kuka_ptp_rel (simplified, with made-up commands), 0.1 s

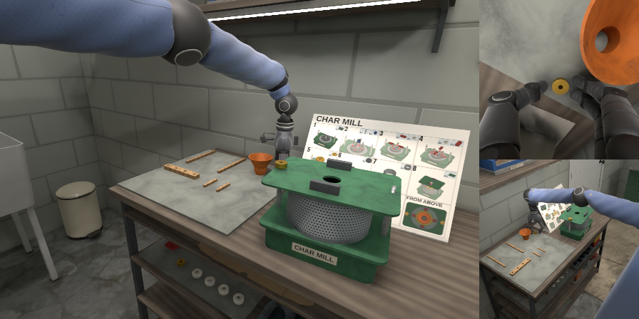R joints 88 4 -124 27 -71 28 77, 1063 -171 33, 1 0 -100, 74 68 1, 41, tips 0 -32 176, 15 31 178, -15 31 178. Torso joints 739. Base. Camera 351 -758 433, 61 71 -35, 76 -65 1

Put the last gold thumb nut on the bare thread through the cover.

PTP_REL {A1 -0.02, A2 -0.04, A3 -0.03, A4 -0.08, A5 -0.01, A6 0.05, A7 -0.04}
